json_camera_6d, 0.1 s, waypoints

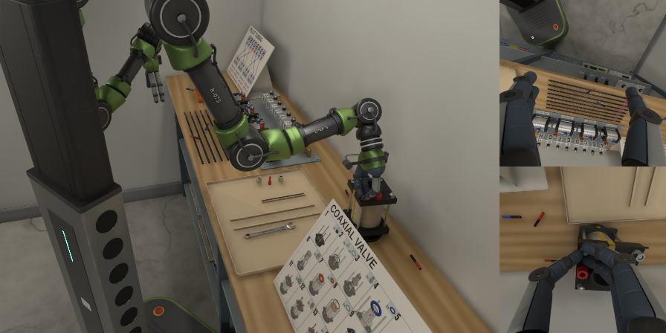R 334 79 1217, 0 83 56, -32 -53 78, 0, tips 0 -9 145, 12 7 146, -12 7 147. L -364 -286 1600, -1 83 55, -44 -50 75, 126, tips 0 75 145, 12 -74 147, -12 -74 147. Base. Camera 1780, 1 -83 -55
{"right": {"position": [0.334, 0.079, 1.217], "rotation": [-0.949, 0.176, -0.262, -0.315, -0.535, 0.784], "gripper": 0.000, "thumb": [0.000, -0.009, 0.145], "index": [0.012, 0.007, 0.146], "middle": [-0.012, 0.007, 0.147]}, "left": {"position": [-0.364, -0.286, 1.600], "rotation": [-0.899, 0.237, -0.368, -0.438, -0.498, 0.749], "gripper": 0.126, "thumb": [0.000, 0.075, 0.145], "index": [0.012, -0.074, 0.147], "middle": [-0.012, -0.074, 0.147]}, "base": [0.000, 0.000, 0.000]}

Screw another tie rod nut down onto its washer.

{"right": {"position": [0.337, 0.075, 1.213], "rotation": [-0.852, 0.286, -0.438, -0.523, -0.472, 0.710], "gripper": 0.003, "thumb": [0.000, -0.010, 0.146], "index": [0.012, 0.008, 0.147], "middle": [-0.012, 0.014, 0.151]}, "left": {"position": [-0.364, -0.286, 1.599], "rotation": [-0.894, 0.245, -0.376, -0.449, -0.497, 0.743], "gripper": 0.126, "thumb": [0.000, 0.075, 0.145], "index": [0.012, -0.074, 0.147], "middle": [-0.012, -0.074, 0.147]}, "base": [0.000, 0.000, 0.001]}
